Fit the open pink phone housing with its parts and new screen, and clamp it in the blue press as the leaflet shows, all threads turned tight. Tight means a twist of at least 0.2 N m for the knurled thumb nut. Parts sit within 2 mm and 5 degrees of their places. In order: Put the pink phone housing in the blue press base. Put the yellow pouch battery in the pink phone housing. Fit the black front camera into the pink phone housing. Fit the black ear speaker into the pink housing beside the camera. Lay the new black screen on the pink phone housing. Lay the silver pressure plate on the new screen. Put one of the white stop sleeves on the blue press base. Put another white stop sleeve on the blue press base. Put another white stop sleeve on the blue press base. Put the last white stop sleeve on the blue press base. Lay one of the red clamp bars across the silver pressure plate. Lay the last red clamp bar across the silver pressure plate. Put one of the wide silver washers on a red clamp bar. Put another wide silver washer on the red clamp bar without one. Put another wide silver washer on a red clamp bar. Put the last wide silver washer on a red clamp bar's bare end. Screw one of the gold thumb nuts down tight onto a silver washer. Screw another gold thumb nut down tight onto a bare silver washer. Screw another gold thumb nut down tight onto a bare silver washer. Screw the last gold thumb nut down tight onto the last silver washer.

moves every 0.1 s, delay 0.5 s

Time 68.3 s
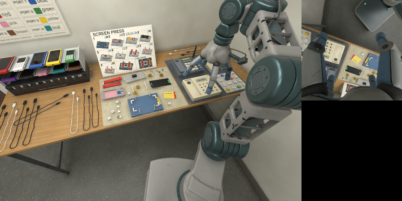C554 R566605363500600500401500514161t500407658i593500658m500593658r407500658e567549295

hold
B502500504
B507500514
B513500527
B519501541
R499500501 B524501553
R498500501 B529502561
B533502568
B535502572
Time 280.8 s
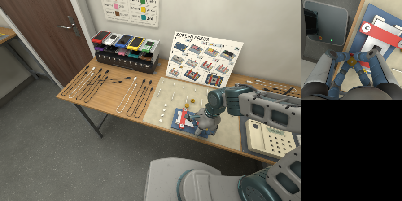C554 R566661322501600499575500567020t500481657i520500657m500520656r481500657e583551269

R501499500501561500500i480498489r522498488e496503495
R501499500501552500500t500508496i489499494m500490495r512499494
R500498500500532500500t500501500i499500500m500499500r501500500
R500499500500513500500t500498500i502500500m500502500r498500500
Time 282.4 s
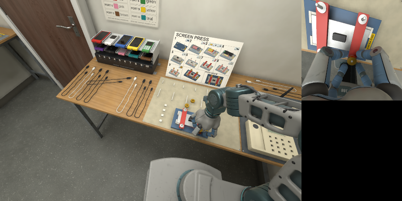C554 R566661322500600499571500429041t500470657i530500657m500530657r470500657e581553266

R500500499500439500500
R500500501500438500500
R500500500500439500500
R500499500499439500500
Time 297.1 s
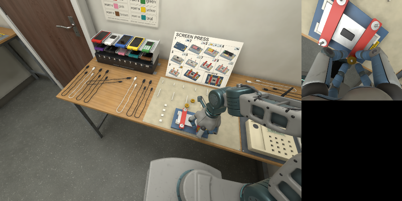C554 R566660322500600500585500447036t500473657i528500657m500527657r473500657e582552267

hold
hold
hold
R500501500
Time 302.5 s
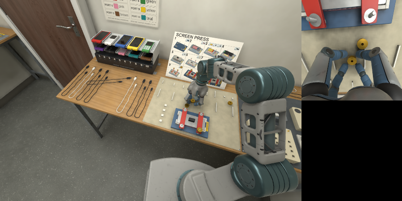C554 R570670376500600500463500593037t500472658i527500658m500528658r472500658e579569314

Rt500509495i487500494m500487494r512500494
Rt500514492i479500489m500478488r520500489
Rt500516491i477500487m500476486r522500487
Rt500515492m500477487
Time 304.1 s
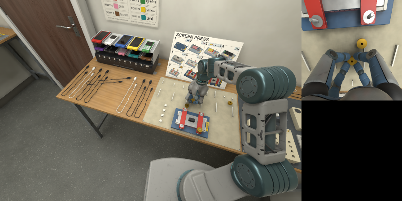C554 R570667375500600500462500593020t500482657i519500657m500521657r480500657e579568312

R483485470499448500500
R483488469499446500500e499492472
R483491469499446500500
R483494469500447500500
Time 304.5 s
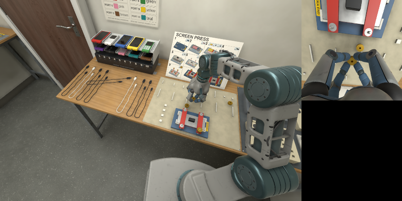C554 R566657370500600501440499580020t500482657i519500657m500521657r480500657e579562305

R483496470500447500500
R483498469499446500500
R483499469499447500500
R483502470500450500500
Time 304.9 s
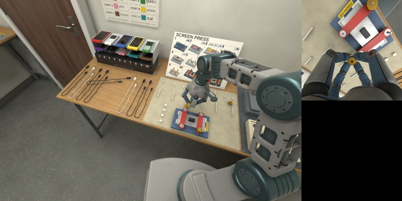C554 R560651357500600500402500519020t500482657i519500657m500521657r480500657e579557293

R485504473500457500500
R488506477500465500500
R491508483499477500500
R494509488499488500500
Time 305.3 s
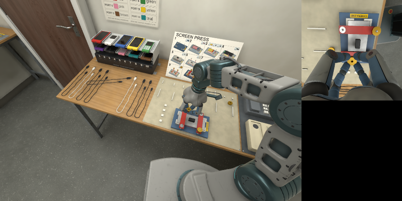C554 R552649344500600500417500445020t500482657i519500657m500521657r480500657e578553284

R497507494499495500500
hold
hold
hold
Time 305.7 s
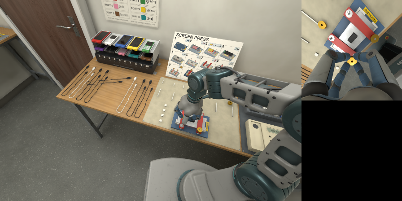C554 R546650333500600501466501406020t500482657i519500657m500521657r480500657e579551278

R500502500
R500504501501501500500
R500505501t500513493i479501488m500477487r521501489
R500505500
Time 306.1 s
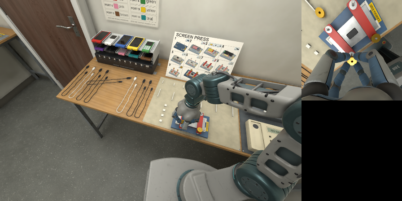C554 R544653330500600500477500403020t500482657i519500657m500521657r480500657e578551278

R500505500
R500505500
R500504500
R500503500
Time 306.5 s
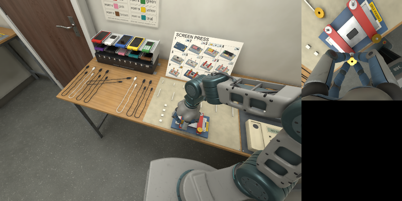C554 R545654330500600500476500403020t500482657i519500657m500521657r480500657e578551278

hold
hold
hold
R500504500
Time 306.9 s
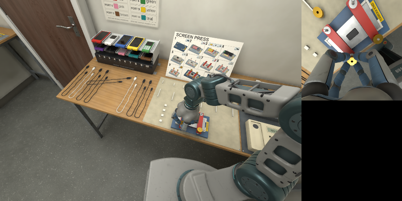C554 R545656330500600500476500403020t500482657i519500657m500520657r480500657e578552279

R500508500e496504501
R500508500i479501488r521501489
R501505500500504500500
R501503500500524500500i478501488r521501489
R501502500500546500500i479501488r521501489
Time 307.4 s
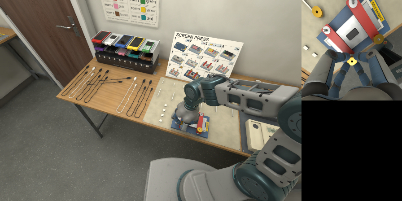C554 R544657330500600500476500403020t500482657i519500657m500520657r480500657e577552280

R501502500500557500500
R501502500500560500500
R501502500500561500500e497504495
R501502499500561500500
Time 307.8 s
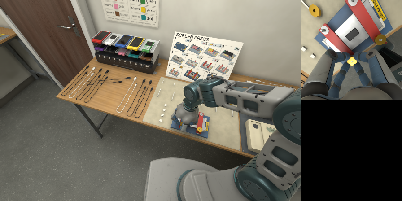C554 R544660330500600500474500403020t500482657i519500657m500520657r480500657e576553280

R500502499500561501500e500501500
R500502499500560501500
R500502499499560500500
R500502499499561500500
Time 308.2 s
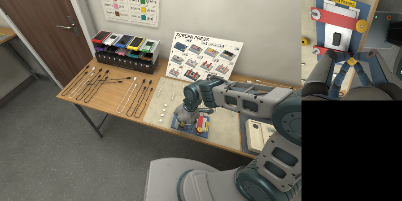C554 R544660330500600500417500445020t500482657i519500657m500520657r480500657e576553280

R500502499499561500500
R500502499500560500500e500498502
R499502499500560500500
R499502500500561501500
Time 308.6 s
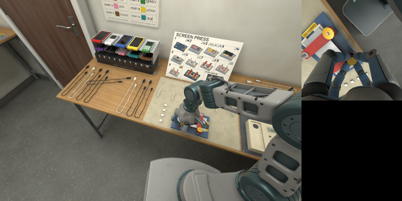C554 R544660329500600501404499528020t500482657i519500657m500520657r480500657e576554278

R499501500500561501500
R499501500499560501500
R499502500499560501500
R499501500500560501500e501499504
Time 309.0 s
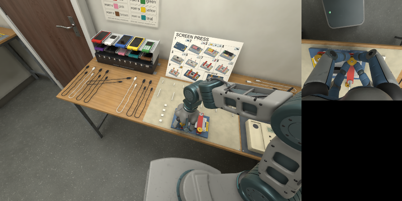C554 R544660330500600501459499591020t500482657i519500657m500520657r480500657e575554279

R499501501500561500500
R499502501500561500500
R500501501500561500500
R500501501500560501500
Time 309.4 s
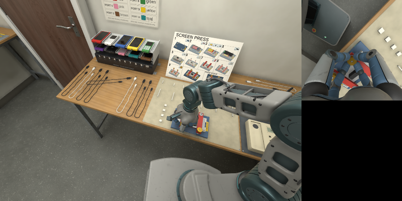C554 R544660330500600500543500590020t500482657i519500657m500520657r480500657e575554278

R500501501500560501500
R500501501500557500500t500510496i484501492m500482491r516501492
R500501501500539500500t500503499i494500498m500494498r506500498
R500501501500520500500t500499500i501500500m500501500r499500500
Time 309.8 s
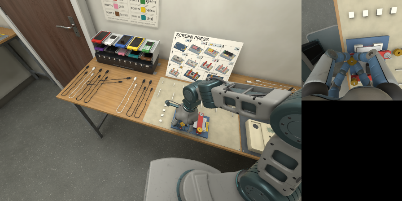C554 R544660330500600500597500525020t500482657i519500657m500520657r480500657e575554279

Rt500497500i503500500m500503500r497500500
Rt500495499i505500499m500505499r495500499
Rt500489500i510500500m500509500r490500500
Rt500491500i508500500
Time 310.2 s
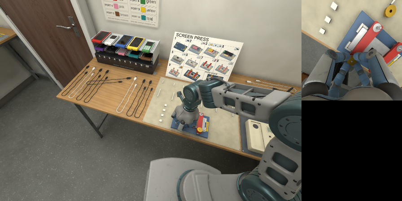C554 R544660330500600500583500445020t500481657i519500657m500520657r480500657e575555279

Rt500495500m500504500r495500500
R500500500501493500500t500499500m500501500r499500500
R500500499501471500500
R500500499500450500500
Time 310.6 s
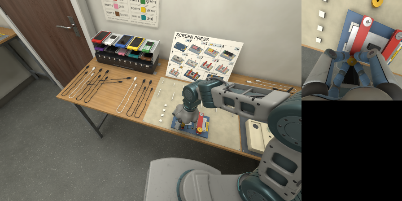C554 R544660330500600500572500431027t500478657i522500657m500524657r477500657e574555279

R500500499500440500500
R501500499500438500500
R501500500500438499500
R500500500500438499500
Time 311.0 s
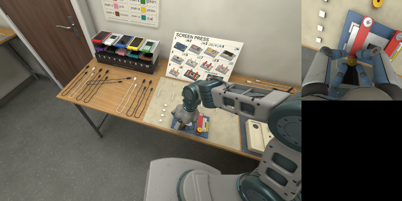C554 R544660330500600500575500433042t500470657i530500657m500530657r469500657e575555279

R500500500500438499500
R500500500500438500500
R500500500500438500500
R500500500500438500500
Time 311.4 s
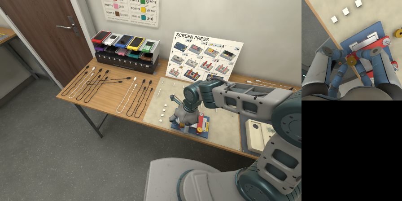C554 R544660330499600501600501506042t500470657i530500657m500530657r470500657e576553280

R500500500500438499500
R500500500500438499500
R500500500500439499500e499501500
R500500500500439500500
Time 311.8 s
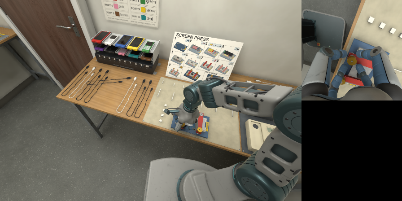C554 R544660330500600501557500582042t500470657i530500657m500530657r470500657e576552281

R500500500500438500500
R499500501500438499500
R500500500501438499500
R500500499500438500500
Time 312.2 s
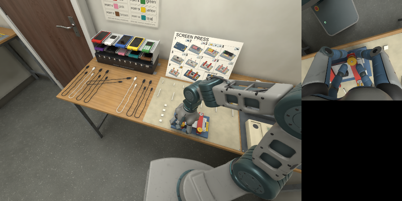C554 R544660330500600500471500596042t500470657i530500657m500530657r470500657e577551282

R500500500500438500500
R500500500500438499500
R500500500501438499500
R500500500500439500500
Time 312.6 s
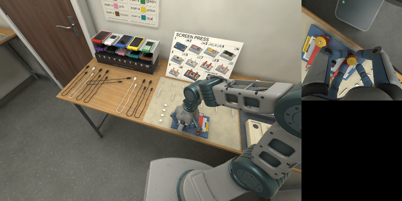C554 R544660330500600500408500538042t500470657i530500657m500530657r470500657e577551283

R500500500500439500500
R500500500500438500500t500504500i496500500m500495500r504500500
R500500500501438500500
R500500500501445500500t500504500i496500500m500495500r504500500
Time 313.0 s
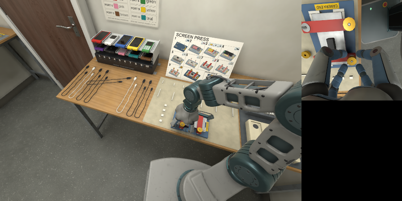C554 R544660330500600500413500451042t500470657i530500657m500530657r470500657e577550283

R500500500501468499500t500504500i496500500m500495500r504500500
R500500500500489499500t500504500i496500500m500495500r504500500
R500500500t500504500i496500500m500495500r504500500
Rt500504500i496500500m500495500r504500500
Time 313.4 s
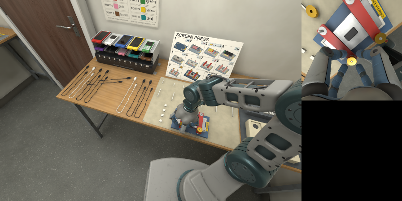C554 R544660330500600500483500401040t500471657i530500657m500530657r470500657e577550284

Rt500504500i496500500m500495500r504500500
R500500500500512500500t500504500i496500500m500500499r504500500
R500500500500534501500t500499500i501500500m500501499r505500500
R500500500500553501500t500505498i493500497m500491496r507500497e500503497
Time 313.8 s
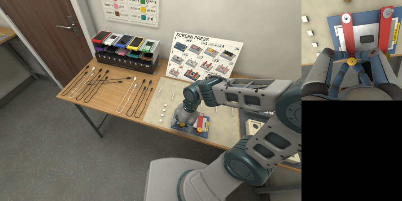C554 R544660330500600500534500406029t500476657i524500657m500523657r475500657e577550284

R500500500500560500500t500510494i484500492m500481491r514500492
R500500500500561500500t500515492i477500487m500475487r521500487
R500500500500561500500i478500488m500477488
R500499500500561500500r520500489
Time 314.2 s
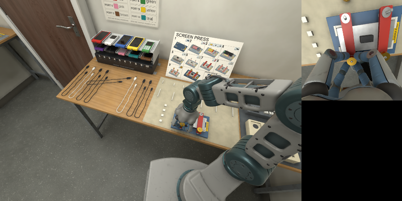C554 R544660330500600500528500404023t500479658i521500658m500521658r479500658e577550284

R500499500500561501500
R500499500500561501500
R500499500500561500500
R500499500499561500500e499503497
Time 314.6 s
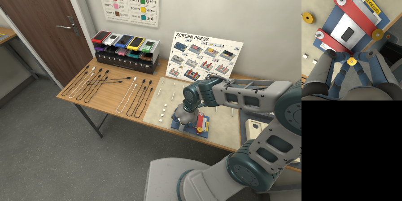C554 R544661330500600500450500413020t500481657i520500657m500519657r481500657e577550283

R500499500500561501500
R500499500500561501500
R500499500500561500500
R500499500500561500500
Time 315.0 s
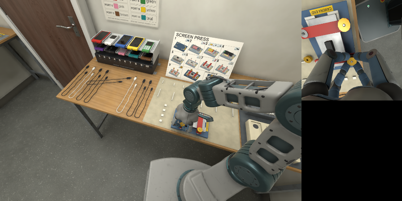C554 R544661330500600501401500483020t500481656i519500657m500519657r481500657e577550283

R500499500500561501500
R500499500500561501500
R500499500500561500500
R500499500500561500500e498503496
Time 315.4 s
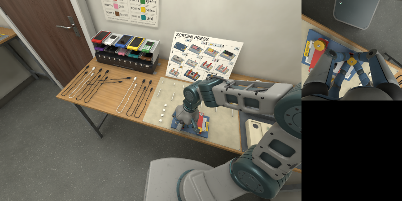C554 R544661330500600501424499565020t500481656i519500657m500519657r481500657e577551282

R500499500500561501500
R500499500500561501500
R500499500500561501500
R500499500500561501500
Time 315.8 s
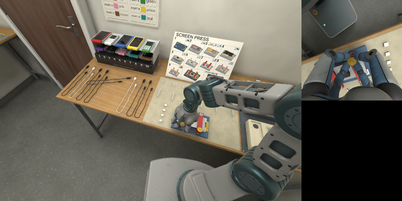C554 R544661330500600501502499600020t500481656i520500657m500519657r481500657e577551282

R500499500500561501500
R500499500500561500500e497504495
R500499500500561500500
R500499500500551500500t500507497i488500494m501487494r511500494
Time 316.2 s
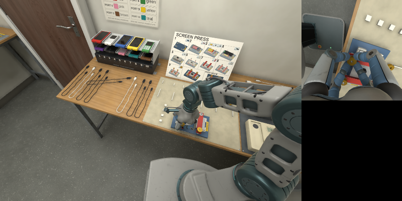C554 R544661330500600500579500562020t500481656i519500657m500519657r481500657e576553281

R500499501500531501500t500501500i499500500m500499500r501500500
R500499500500513500500t500498500i502500500m500502500r498500500
R500499500500504500500t500496500i504500500m500504500r496500500
Rt500492499i508500499m500509499r492500499
